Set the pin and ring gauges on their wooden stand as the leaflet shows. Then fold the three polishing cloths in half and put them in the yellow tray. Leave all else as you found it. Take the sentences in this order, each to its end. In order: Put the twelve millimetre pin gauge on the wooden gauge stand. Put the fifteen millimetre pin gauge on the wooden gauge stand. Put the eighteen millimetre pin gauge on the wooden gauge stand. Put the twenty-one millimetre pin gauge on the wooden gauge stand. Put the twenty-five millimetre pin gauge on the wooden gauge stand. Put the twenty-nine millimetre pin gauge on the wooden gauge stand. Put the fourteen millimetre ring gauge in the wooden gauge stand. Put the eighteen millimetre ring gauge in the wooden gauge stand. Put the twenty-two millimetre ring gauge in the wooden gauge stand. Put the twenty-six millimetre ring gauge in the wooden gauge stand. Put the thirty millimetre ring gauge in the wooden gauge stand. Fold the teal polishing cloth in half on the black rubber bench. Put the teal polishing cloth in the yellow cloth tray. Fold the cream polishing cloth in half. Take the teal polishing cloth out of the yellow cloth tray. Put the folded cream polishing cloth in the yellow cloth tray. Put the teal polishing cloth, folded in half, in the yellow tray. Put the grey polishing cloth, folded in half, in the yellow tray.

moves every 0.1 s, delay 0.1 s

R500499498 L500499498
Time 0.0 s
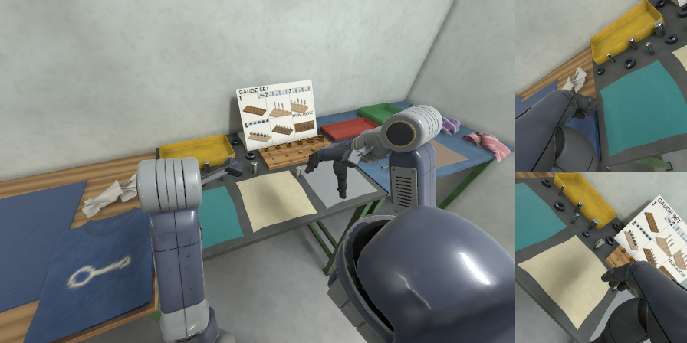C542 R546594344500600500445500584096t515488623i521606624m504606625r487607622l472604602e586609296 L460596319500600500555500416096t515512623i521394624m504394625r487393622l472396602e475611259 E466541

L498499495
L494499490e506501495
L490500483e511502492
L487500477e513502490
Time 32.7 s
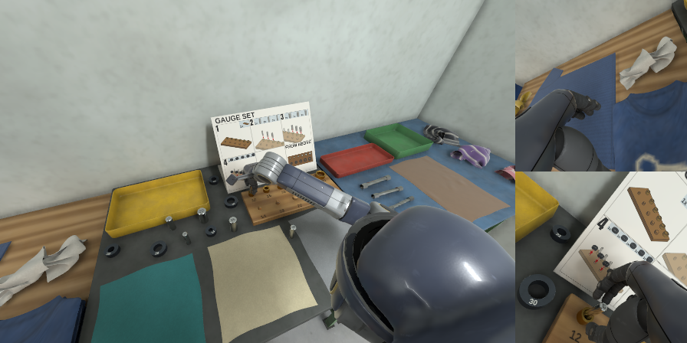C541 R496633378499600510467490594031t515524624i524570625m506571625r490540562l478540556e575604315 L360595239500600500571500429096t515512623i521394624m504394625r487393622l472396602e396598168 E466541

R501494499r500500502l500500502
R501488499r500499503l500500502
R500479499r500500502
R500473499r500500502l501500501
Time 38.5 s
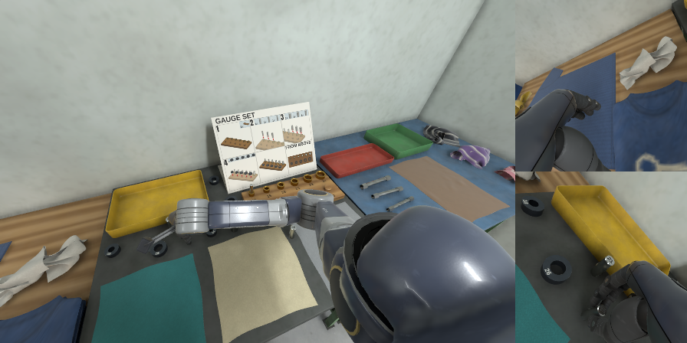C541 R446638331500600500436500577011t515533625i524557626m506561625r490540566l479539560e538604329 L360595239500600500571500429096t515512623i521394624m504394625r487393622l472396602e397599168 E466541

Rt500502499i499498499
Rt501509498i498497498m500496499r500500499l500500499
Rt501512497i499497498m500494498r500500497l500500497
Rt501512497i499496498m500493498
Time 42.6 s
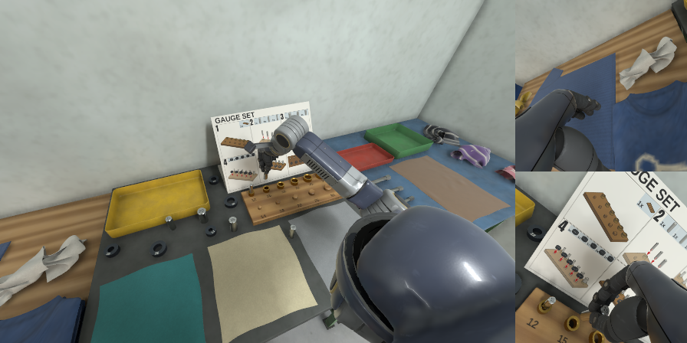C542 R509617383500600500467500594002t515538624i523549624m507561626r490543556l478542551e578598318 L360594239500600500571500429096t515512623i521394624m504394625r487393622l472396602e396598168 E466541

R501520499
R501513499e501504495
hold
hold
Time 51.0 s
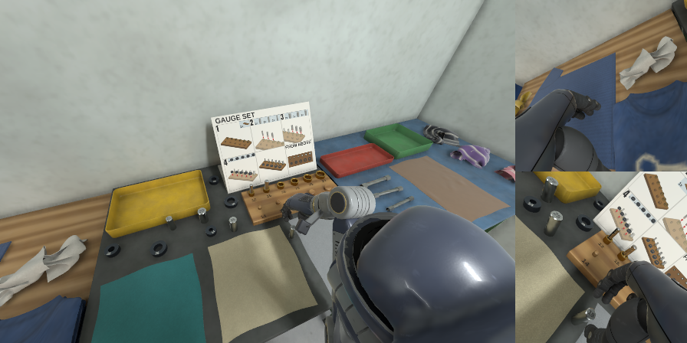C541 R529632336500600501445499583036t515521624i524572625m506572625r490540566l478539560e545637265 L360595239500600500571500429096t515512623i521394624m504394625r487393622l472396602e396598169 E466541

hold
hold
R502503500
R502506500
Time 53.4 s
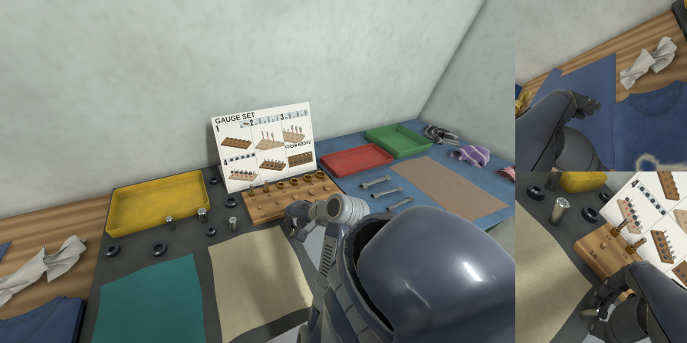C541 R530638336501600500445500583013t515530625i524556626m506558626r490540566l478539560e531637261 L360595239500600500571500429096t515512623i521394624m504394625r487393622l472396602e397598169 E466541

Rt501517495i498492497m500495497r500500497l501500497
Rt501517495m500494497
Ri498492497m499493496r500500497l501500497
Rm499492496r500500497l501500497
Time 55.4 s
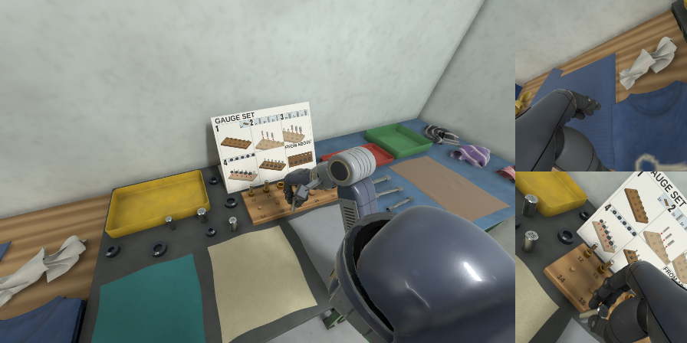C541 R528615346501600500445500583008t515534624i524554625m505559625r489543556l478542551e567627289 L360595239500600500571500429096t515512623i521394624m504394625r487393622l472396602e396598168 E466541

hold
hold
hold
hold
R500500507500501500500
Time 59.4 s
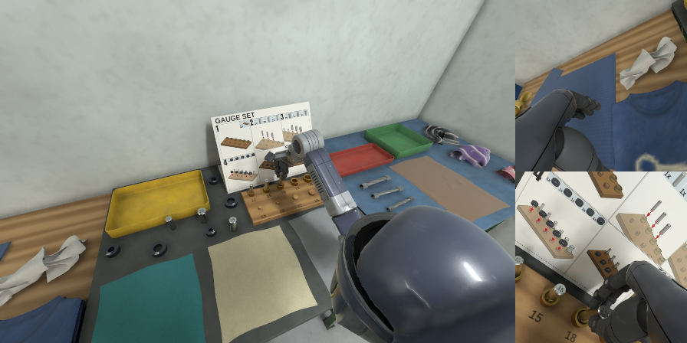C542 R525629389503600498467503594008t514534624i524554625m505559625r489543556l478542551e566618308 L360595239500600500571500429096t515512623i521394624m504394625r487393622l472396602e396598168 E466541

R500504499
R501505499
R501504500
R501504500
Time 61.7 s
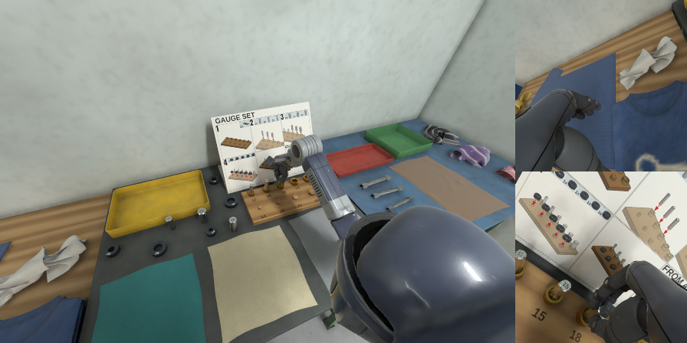C541 R524633389503600498467503594009t515533624i524554625m505559625r489543556l478542551e565619307 L360595239500600500571500429096t515512623i521394624m504394625r487393622l472396602e396598169 E466541

Rt500498500i500503500m500503500
Rt500497500i500504500m500504500
Rt500493500i501512500m500508500r500499502l500499501
Rt500488500i500517500m500511500r500498506l501497503
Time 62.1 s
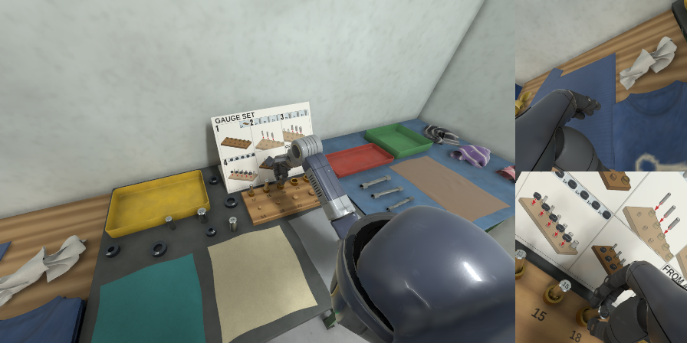C542 R525633389504600498467503594016t514529624i524558625m505563625r489543556l478541551e565620306 L360595239500600500571500429096t515512623i521394624m504394625r487393622l472396602e396598168 E466541

Rt501492500i500513500m501509500l501498505
Rr500500503
Rr500500505
R501496499l500500502
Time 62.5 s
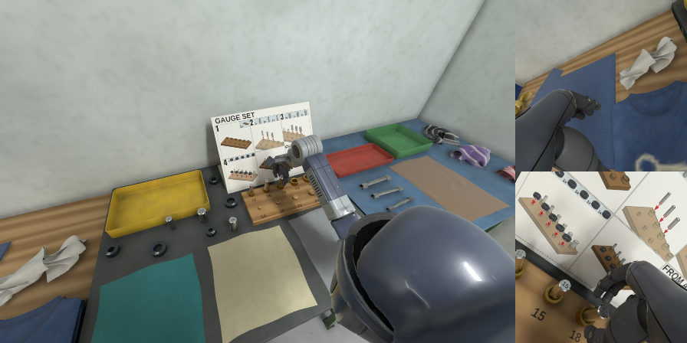C541 R525633389503600498467503594037t515520624i524573625m506573625r490541561l479539555e565620306 L360595239500600500571500429096t515512623i521394624m504394625r487393622l472396602e396598168 E466541

R501491499r500499503
R500483499r500500502l500500502
R500474499
R501476500l501500502
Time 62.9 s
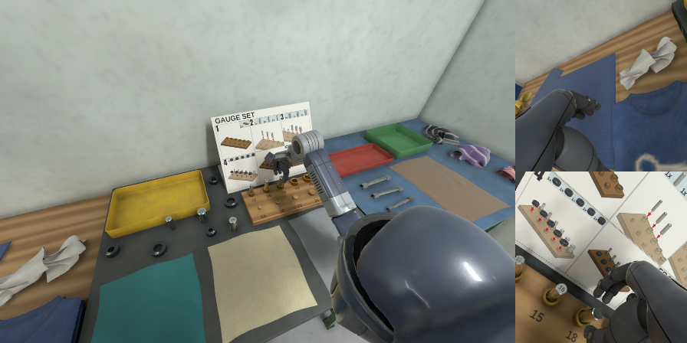C542 R524628389503600498467503594038t515520624i524573625m506573625r490540566l478539558e565618308 L360595239500600500571500429096t515512623i521394624m504394625r487393622l472396602e396598168 E466541

R501488500
hold
hold
R495498495500498500500
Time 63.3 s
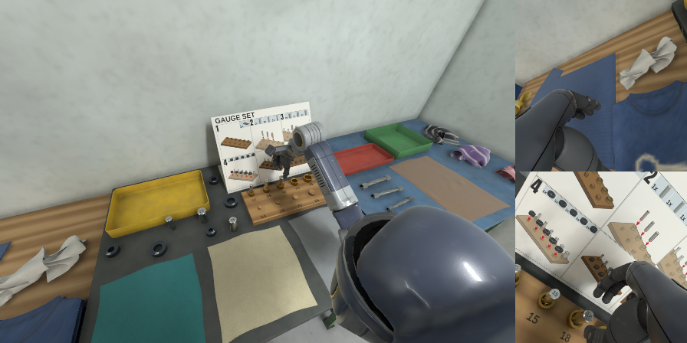C542 R525623389503600498467503594038t515520624i524573625m506573625r490541566l479539559e566615311 L360595239500600500571500429096t515512623i521394624m504394625r487393622l472396602e396598168 E466541

R488497491500496500500
R480496486500494501500
R475494483501493501500
R472493480501491501500e496501502
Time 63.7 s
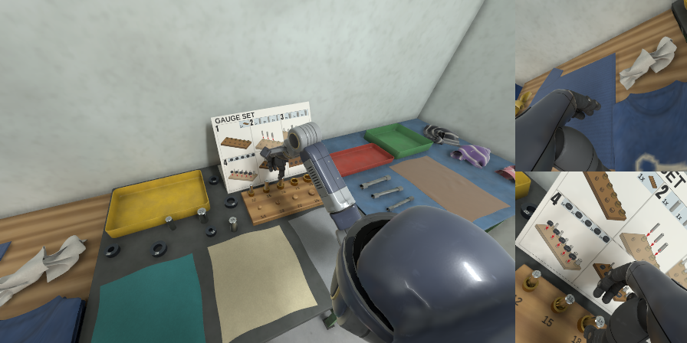C542 R518622384503600499460502592038t515520624i524573625m506573625r490541566l479539559e564616311 L360595239500600500571500429096t515512623i521394624m504394625r487393622l472396602e396598168 E466541

R470494479500490502500e495500503
R469494480500490502500e492500504
R468495480500491502500e491500504
R467497481500491501500
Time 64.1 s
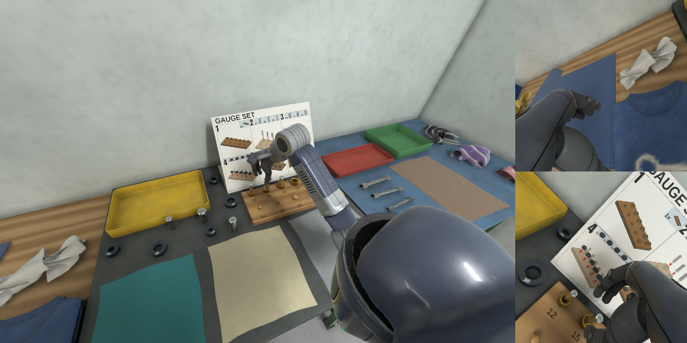C541 R504619376501600500447501585038t515520624i524573625m506573625r490541566l479539559e562616312 L360595239500600500571500429096t515512623i521394624m504394625r487393622l472396602e396598168 E466541

R466499483500491500500
R466501484500491500500
R466502485500492501500
R465502485500492501500
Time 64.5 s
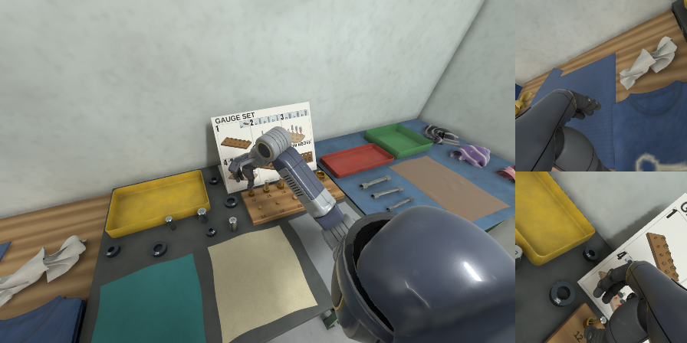C541 R488619369501600500436500577038t515520624i524573625m506573625r490541566l479539559e557616315 L360595239500600500571500429096t515512623i521394624m504394625r487393622l472396602e397598168 E466541

R465502485500491500500
R466501485500491500500e486494510
R466501485500492501500e486494510
R466502485500492501500
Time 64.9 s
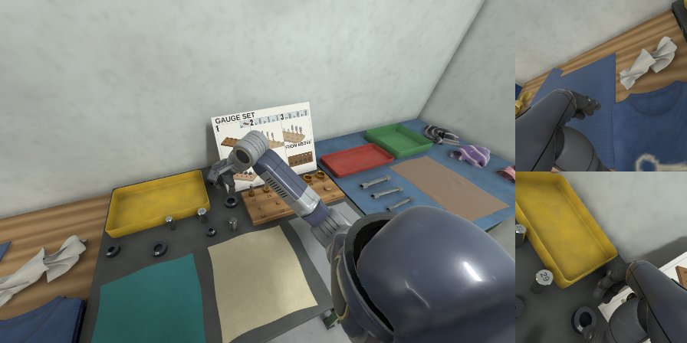C541 R473620363501600500427501568038t515520624i524573625m506573625r490541566l479539559e550615319 L360595239500600500571500429096t515512623i521394624m504394625r487393622l472396602e397598168 E466541

R465502485500491500500
R465501485500491500500
R466501485500492501500
R466501485500492501500
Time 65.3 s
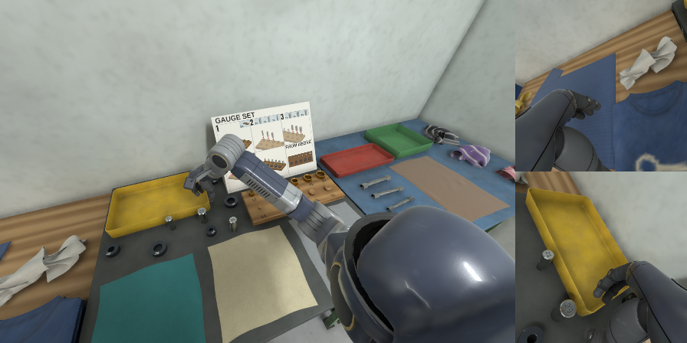C542 R457621357501600500419501558038t515520624i524573625m506573625r490541566l479539559e542612323 L360595239500600500571500429096t515512623i521394624m504394625r487393622l472396602e397598168 E466541

R466502485500491500500
R466502485501491501500e479490506
R466502485501492501500
R467503486500492501500
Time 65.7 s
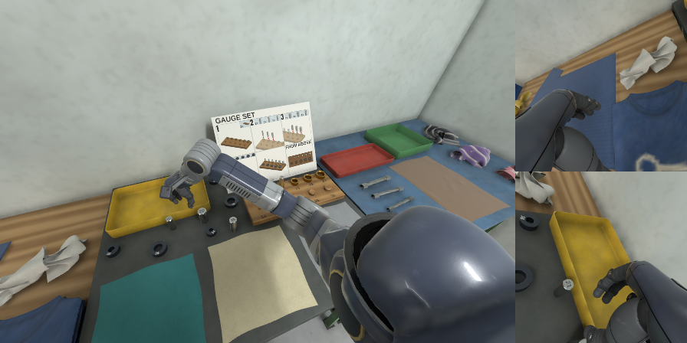C542 R441622351501600500412500547038t515520624i524573625m506573625r490541566l479539559e532609326 L360595239500600500571500429096t515512623i521394624m504394625r487393622l472396602e397598168 E466541

R470505487500492501500
R480512491500495500500
R490520495500498500500
R498521498500499501500
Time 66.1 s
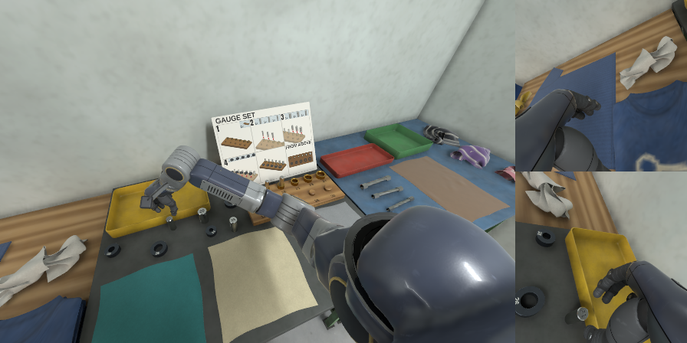C541 R429627347501600500408501538038t515520624i524573625m506573625r490541566l479539559e524607326 L360595239500600500571500429096t515512623i521394624m504394625r487393622l472396602e397598168 E466541

R501517499
R502509500
hold
hold
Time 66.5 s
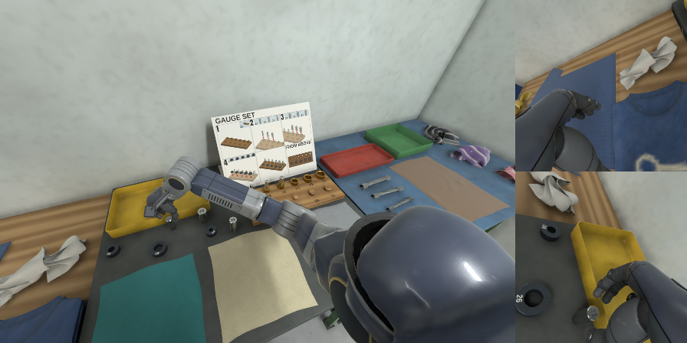C541 R429633346500600500407500538038t515520624i524573625m506573625r490541566l479539559e524610324 L360595239500600500571500429096t515512623i521394624m504394625r487393622l472396602e397598168 E466541

hold
R501501500t500504500i500497500m500496500
R501504500i499499500m500498500r500500499
R502506499t501513497i499495499m500494498r500500497l500500498
R502507499t500502500i500499500m500498500r500500499l500500501
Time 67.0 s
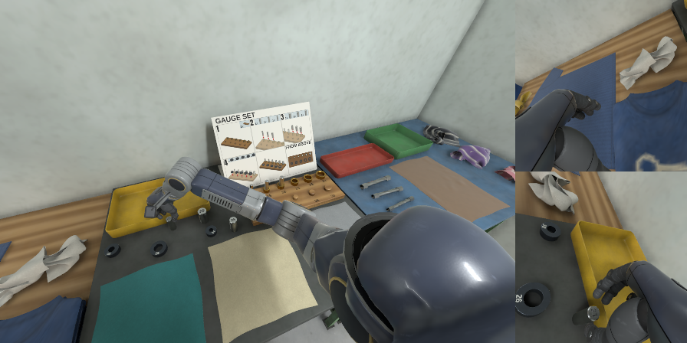C541 R429634346500600500407500538033t515523624i524571625m506571625r490541566l479539559e525610323 L360595239500600500571500429096t515512623i521394624m504394625r487393622l472396602e397598168 E466541

R502507500t500510498i500494500m500494499r500500499l500500499
R502507500t499496502i500500501m500501501r500500502l500500501
R501506500t500504499i500498499m500497499r501500500
R501504500t500494501i500502500m500503501r500500501
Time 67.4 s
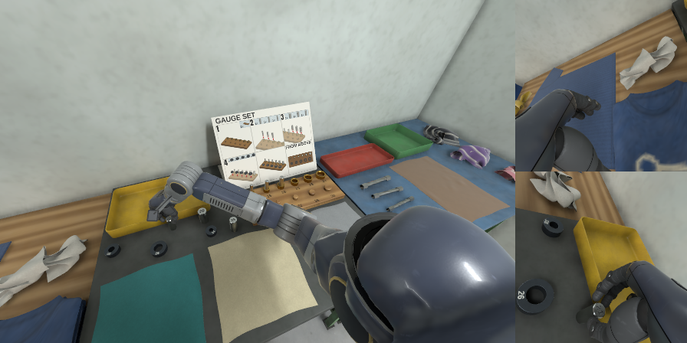C541 R429637346500600500407500538021t515531623i523567625m506566624r490540565l478539559e525612322 L360595239500600500571500429096t515512623i521394624m504394625r487393622l472396602e397598168 E466541

hold
Rm500505502
Rt500503501i500498501m500499502
Ri500496500m500498501
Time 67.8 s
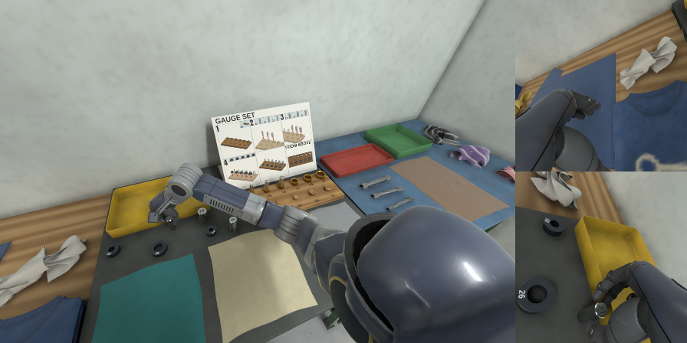C541 R429638346500600500407500538027t515526624i523568625m506565624r490540566l478539559e525612322 L360595239500600500571500429096t515512623i521394624m504394625r487393622l472396602e397598169 E466541

Rt500505500i500495500m500497501
Rt500506500i500494500m500495500
R502501500t500506499i500495500
Rt499500500i500495500m500501500
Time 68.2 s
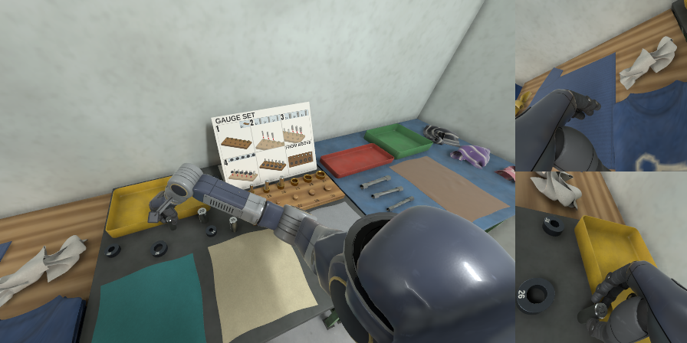C541 R429638346500600500407500538018t515530625i524563625m506562625r490540566l478539559e525612322 L360595239500600500571500429096t515512623i521394624m504394625r487393622l472396602e397598169 E466541

Rt500502499i500499499m500499499
Rt501513496i499495498m500494497r500500499l501500499
Rt502524492i498491497m499489496r500500497l501500497
Rt503530488i498486495m499486494
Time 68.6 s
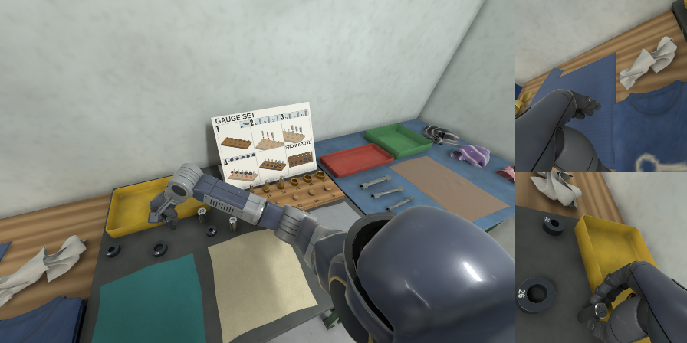C541 R429638346500600500407500538015t515531624i524561625m507561625r490540566l478539559e526612322 L360595239500600500571500429096t515512623i521394624m504394625r487393622l472396602e397598169 E466541

Rt503528489r500500497
Rr500500497l501501498
Rm499486494l501501498
Rr500500497l501501498
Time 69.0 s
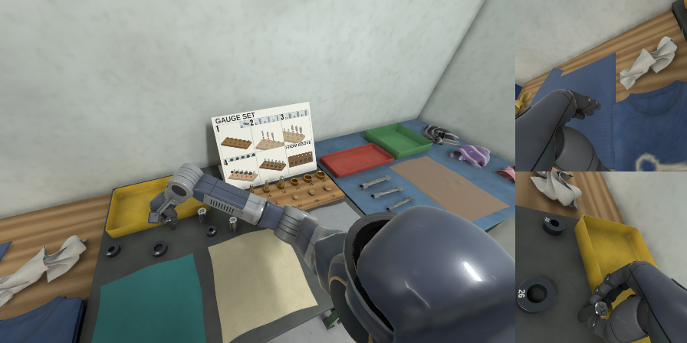C541 R429638346500600500407500538012t516533624i524560625m506561625r490540561l479540555e526612322 L360595239500600500571500429096t515512623i521394624m504394625r487393622l472396602e397598169 E466541

Rl500500498
Rr500501497l500500498
hold
Rr500501498l500501498
hold
R501499500
R501493500r500501499l500501499
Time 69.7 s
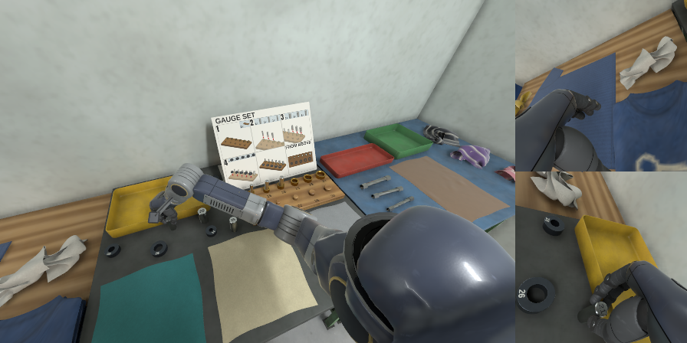C541 R429638346500600500407500538012t516533624i524560625m506560625r490541557l478541551e526612322 L360595239500600500571500429096t515512623i521394624m504394625r487393622l472396602e397598169 E466541

R501484500e499492507
R501474499e497488510
R502467500e495485511
R501462499
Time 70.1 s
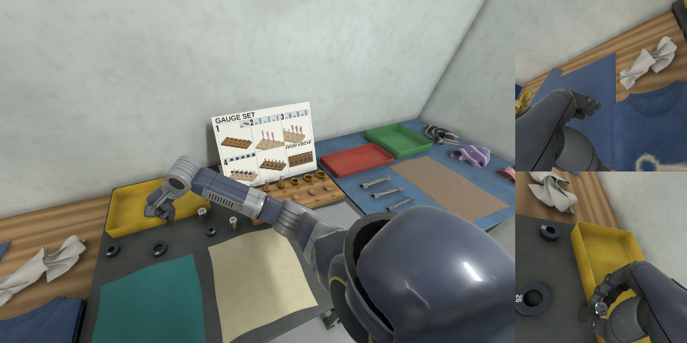C542 R429631346500600500407500538012t516533624i524560625m506560625r490542556l478542551e525609324 L360595239500600500571500429096t515512623i521394624m504394625r487393622l472396602e397598168 E466541

R502462500
R508468502500502500500
R516476506500503500500
R526486511499505500500
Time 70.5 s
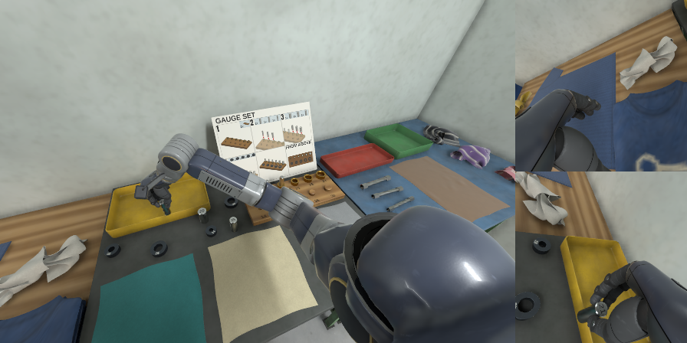C541 R431616347500600500408500540012t516533624i524560625m506560625r490542556l478542551e523603329 L360595239500600500571500429096t515512623i521394624m504394625r487393622l472396602e397598168 E466541

R533494514499507501500
R536498515500508500500e525507499
R536499516500508500500e525506499
R536499516500507500500e524507497
